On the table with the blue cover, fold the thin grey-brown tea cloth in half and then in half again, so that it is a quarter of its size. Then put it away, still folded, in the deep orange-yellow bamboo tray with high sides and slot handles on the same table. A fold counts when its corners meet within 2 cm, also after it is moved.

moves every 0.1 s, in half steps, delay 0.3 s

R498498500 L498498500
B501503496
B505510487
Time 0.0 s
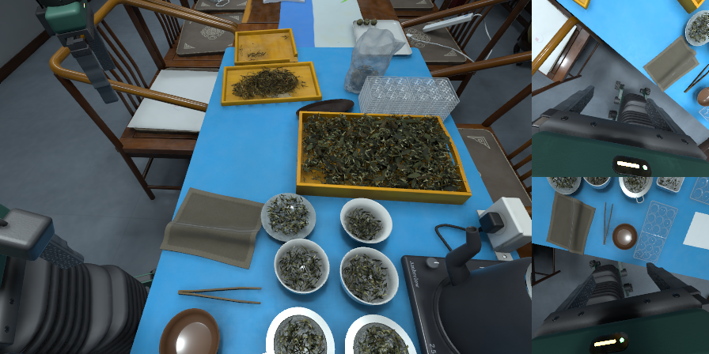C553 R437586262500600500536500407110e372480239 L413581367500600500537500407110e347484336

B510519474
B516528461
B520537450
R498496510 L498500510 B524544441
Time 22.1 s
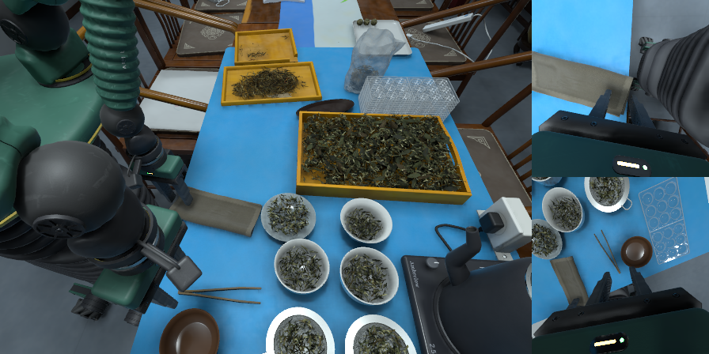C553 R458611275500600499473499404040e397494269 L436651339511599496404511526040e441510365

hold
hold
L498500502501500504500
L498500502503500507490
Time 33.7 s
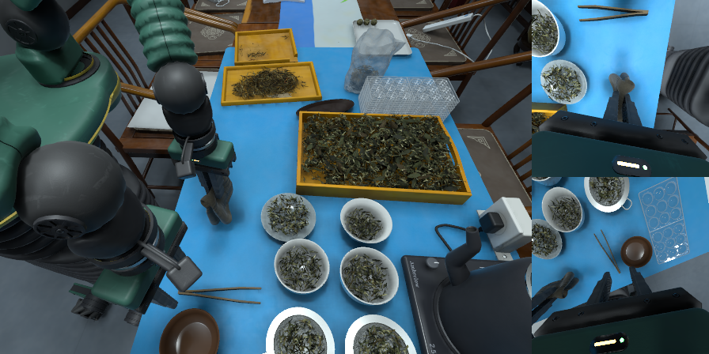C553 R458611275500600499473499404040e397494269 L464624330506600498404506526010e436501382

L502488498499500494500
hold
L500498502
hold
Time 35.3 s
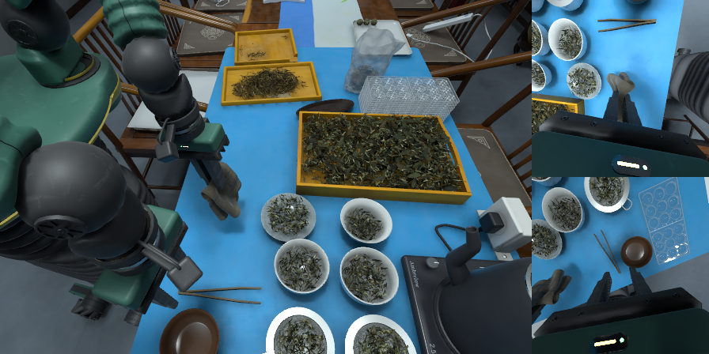C553 R458611275500600499473499404040e397494269 L466618329516599495405517526010e430495381

hold
hold
hold
hold
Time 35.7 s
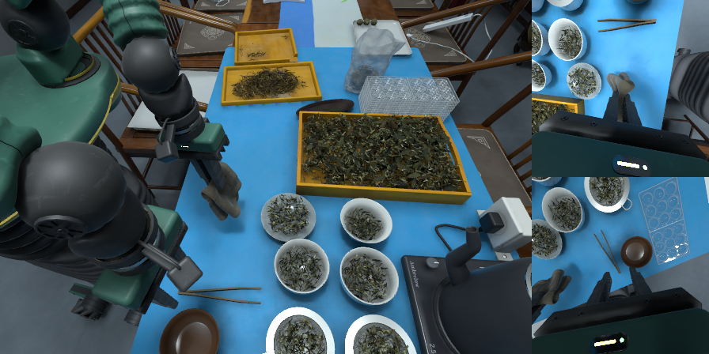C553 R458611275500600499473499404040e397494269 L466618329516599495405517526010e430495381

hold
L519494510499500494500
L541490520500498490500
L569486532499496485500
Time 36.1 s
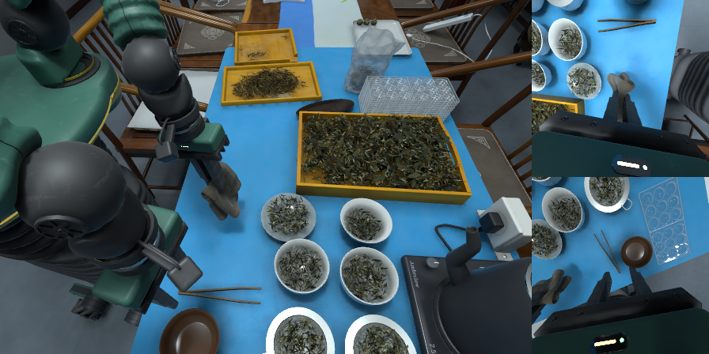C553 R458611275500600499473499404040e397494269 L466618329516599495405517526010e430495381

L588486539498496481500
L595486545496496481500
L597486545496494479500
L597486545496494479500
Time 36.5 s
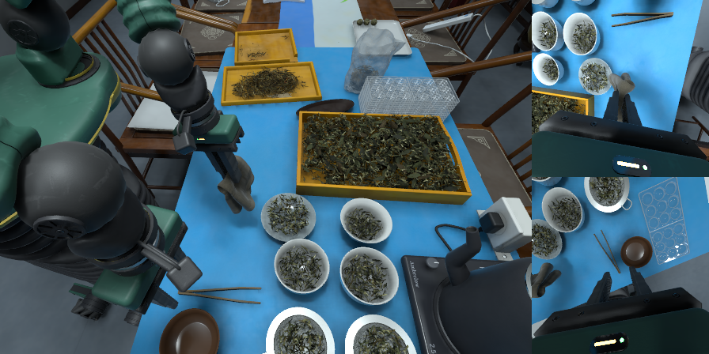C553 R458611275500600499473499404040e397494269 L479617335524597495406525524010e430495383

L598486543498494479500
L598488543498494479500e522520512
L598490543496494477500e524522511
L599492546496496477500e525524507
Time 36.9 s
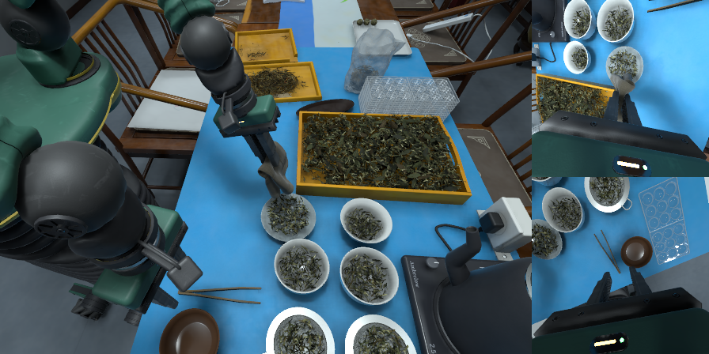C553 R458611275500600499473499404040e397494269 L500615343537593493409537520010e433498386

L599492546496496479500e526526501
L600494544496494479500
L598496541498494477500
L598498541498494477500
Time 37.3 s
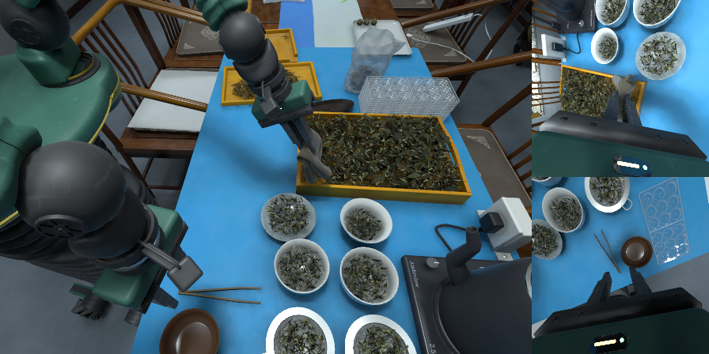C553 R458611275500600499473499404040e397493269 L521614352549587492415549516010e438503389

L600500544496494479500
L600504544496494479500
L600510544496494477500
L598518541498496477500e541570488
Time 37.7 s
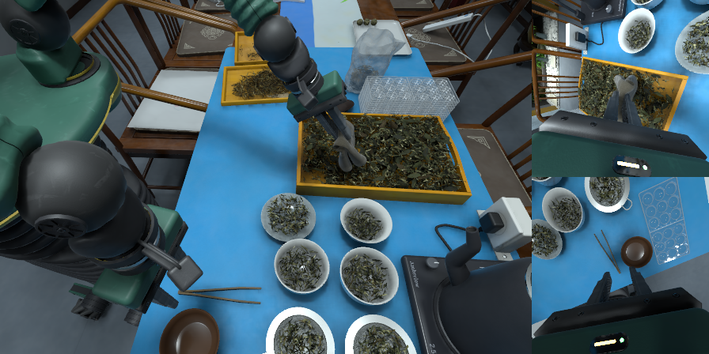C553 R458611275500600499473499404040e397493269 L542615361560579493421561511010e445511389

L591526536498496479500e543582500
L572538530498496481500e537588528
L552546516497496483500e531594553
L536546513497496485500e522588557
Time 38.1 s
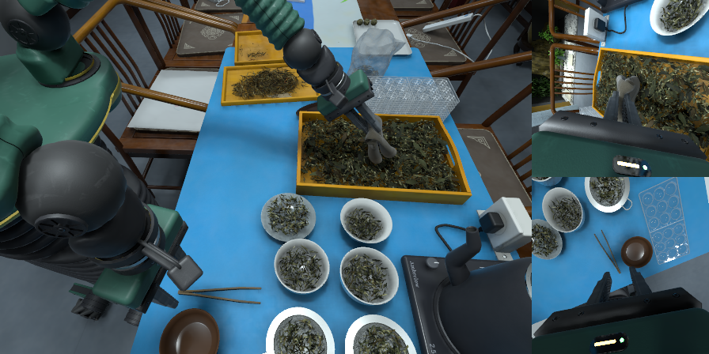C553 R458611275500600499473499404040e397493269 L561620370571571494430571507010e452524387

L508542510497496493500e512558533
L483538503499498504500e507528507
L465532499500500510500e502502490
L458530498499500514500e501490476
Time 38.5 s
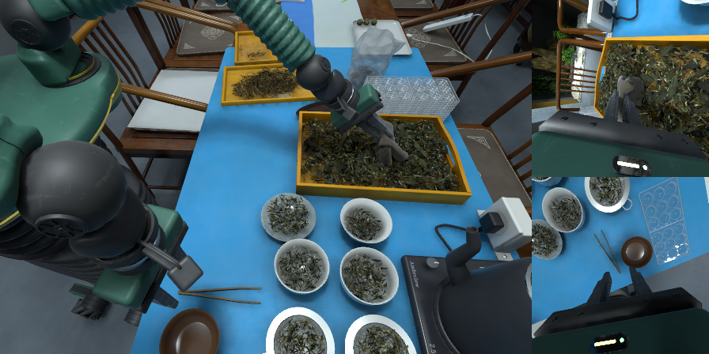C553 R458611276500600499473499404040e397493269 L569631373576565494435576505010e457538394

L455528500501500516500e501486462
L455524500501500516500e500482449
L457520502501500516500e499484463
L456518504501498516500e498492500
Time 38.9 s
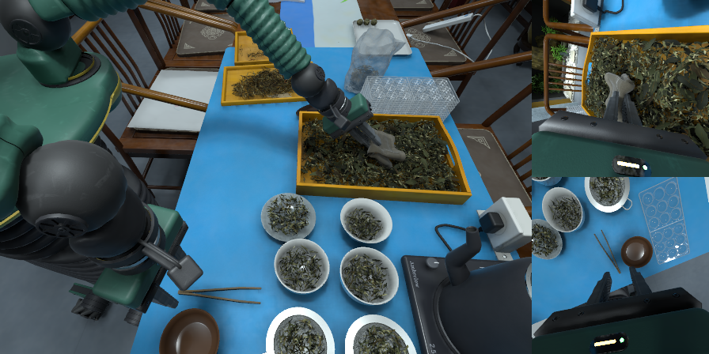C553 R458611276500600499473499404040e397493269 L562638373569572495428569505010e457537391

L455518502501500516500e497498528
L455516500501500516500e497502536
L461508501501500515500e497502536
L469504500500500510500
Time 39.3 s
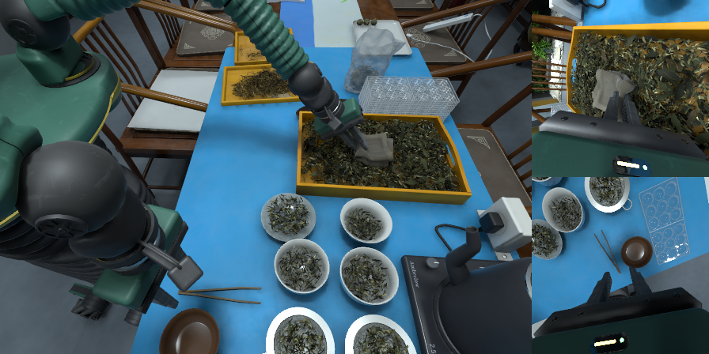C553 R458611275500600499473499404040e397493269 L554643374561579495421561506010e457535389

L482500499499500506500
hold
hold
hold
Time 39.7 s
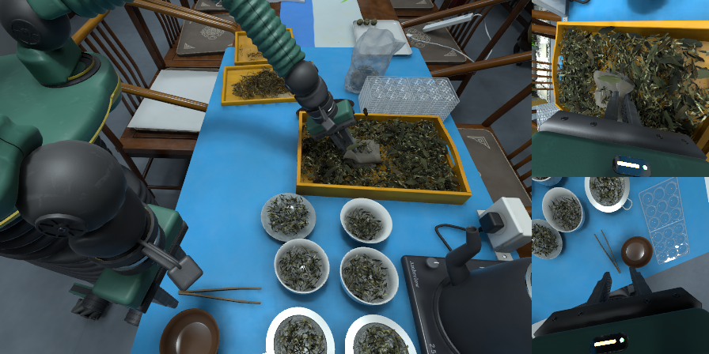C553 R458611276500600499473499404040e397493269 L549644374555583495417556506010e456534394

hold
hold
L494496499
L493496497
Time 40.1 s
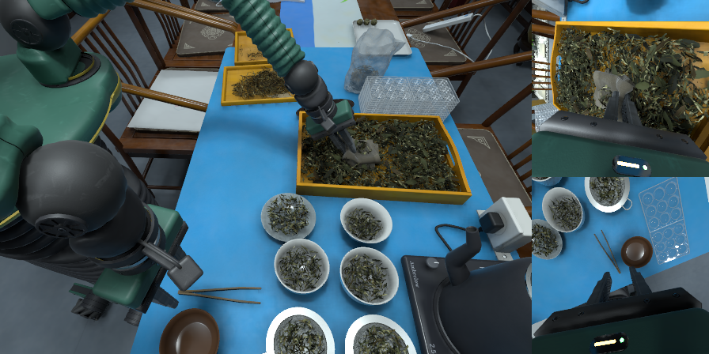C553 R458611276500600499473499404040e397493269 L549644374555583495417555506010e456534394

hold
hold
hold
hold
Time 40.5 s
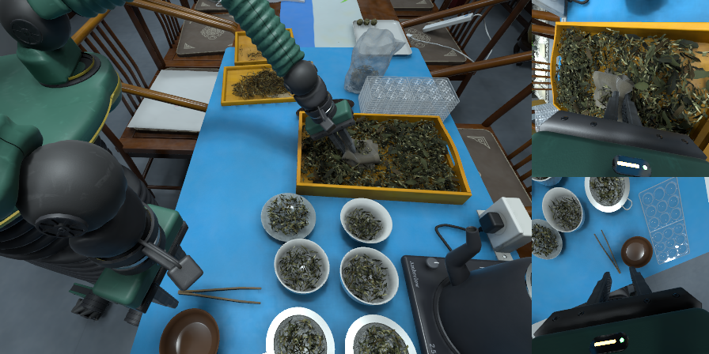C553 R458611276500600499473499404040e397493269 L548644374555583495417555506010e456534394

hold
hold
hold
hold
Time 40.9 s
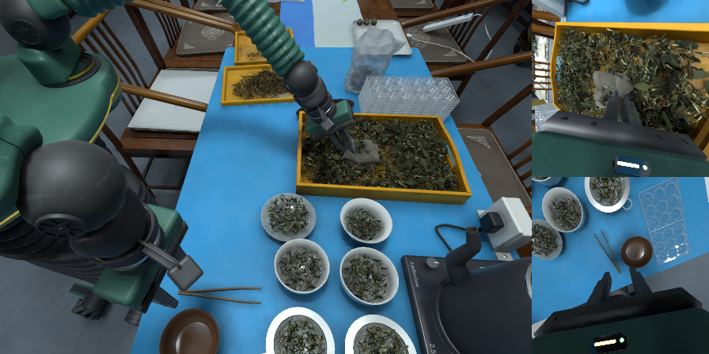C553 R458611276500600499473499404040e397493269 L549644374555583495417555506010e456534394

hold
hold
hold
hold
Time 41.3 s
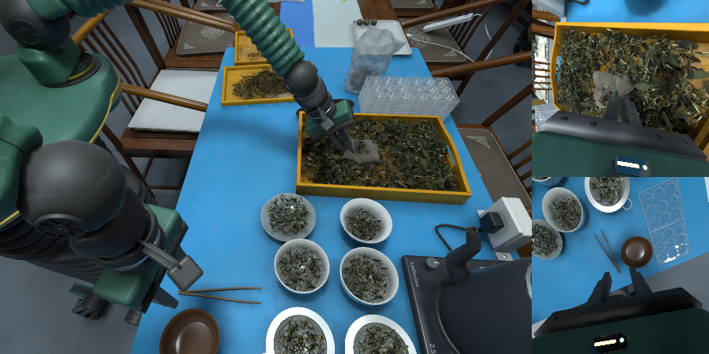C553 R458611276500600499473499404040e397493269 L549644374555583495417555506010e456534394

hold
hold
hold
hold
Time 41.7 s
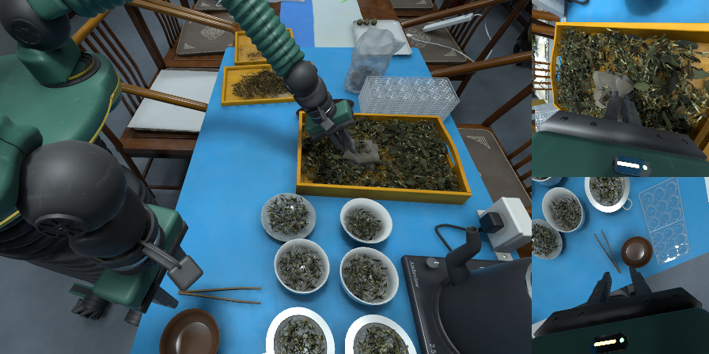C553 R458611276500600499473499404040e397493269 L549644374555583495417555506010e456534394

hold
hold
hold
hold
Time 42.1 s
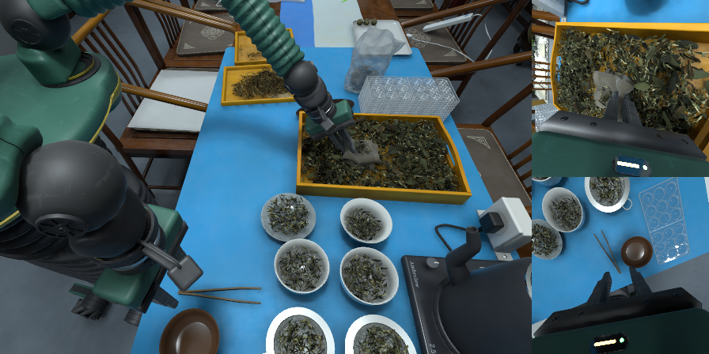C553 R458611276500600499473499404040e397493269 L549644374555583495417555506010e456534394

hold
hold
hold
hold
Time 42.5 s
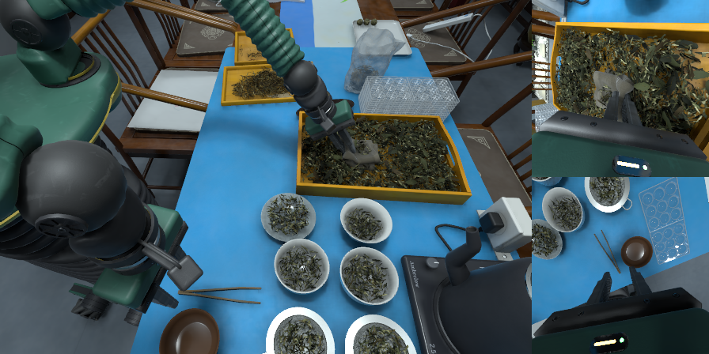C553 R458611276500600499473499404040e397493269 L549644374555583495417555506010e456534394

hold
hold
hold
hold
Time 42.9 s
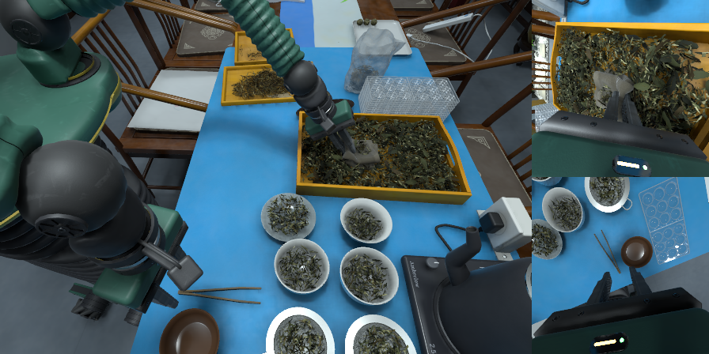C553 R458611276500600499473499404040e397493269 L549644374555583495417555506010e456534394

hold
hold
hold
hold
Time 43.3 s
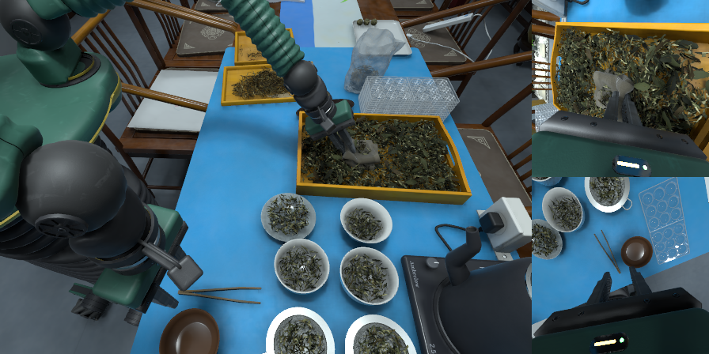C553 R458611276500600499473499404040e397493269 L549644374555583495417555506010e456534394

hold
hold
hold
hold
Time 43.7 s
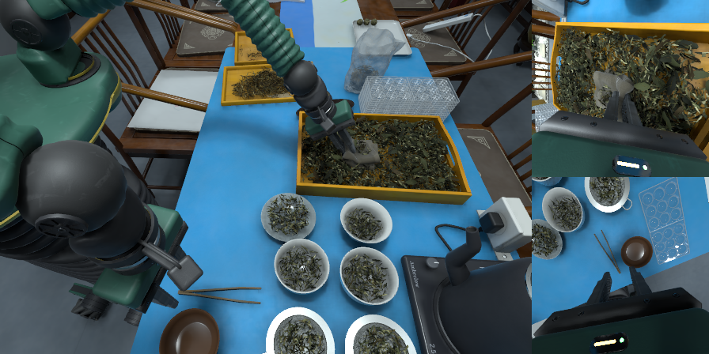C553 R458611276500600499473499404040e397493269 L549644374555583495417555506010e456534394

hold
hold
hold
hold
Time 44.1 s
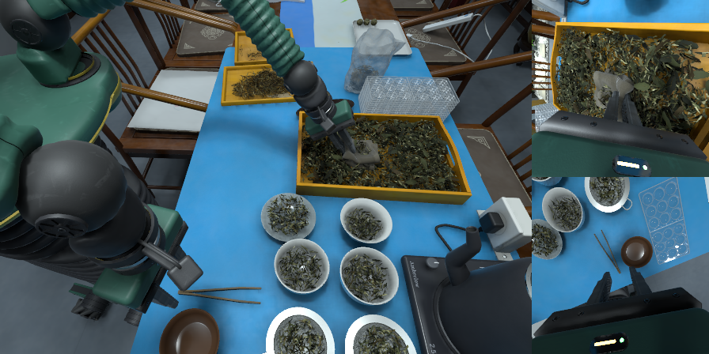C553 R458611276500600499473499404040e397493269 L549644374555583495417555506010e456534394

hold
hold
hold
hold
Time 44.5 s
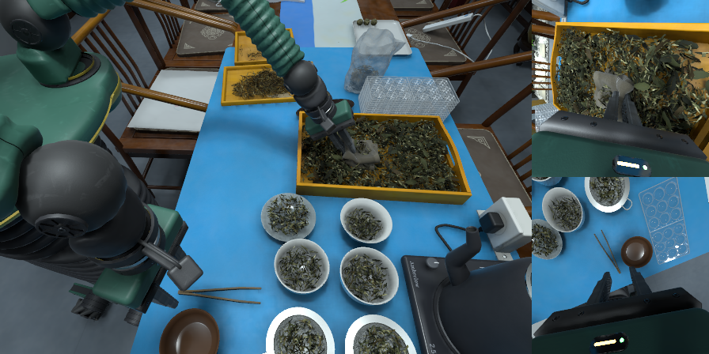C553 R458611276500600499473499404040e397493269 L549644374555583495417555506010e456534394

hold
hold
hold
hold
